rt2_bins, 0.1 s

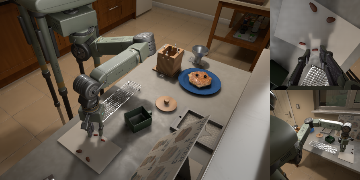R 622 -232 26, 0 0 -100, -80 -60 0, 29. Base. Camera 1089 -464 711, -53 52 -67, 69 72 1

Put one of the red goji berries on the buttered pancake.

0 128 128 128 128 128 128 223 128 128 128
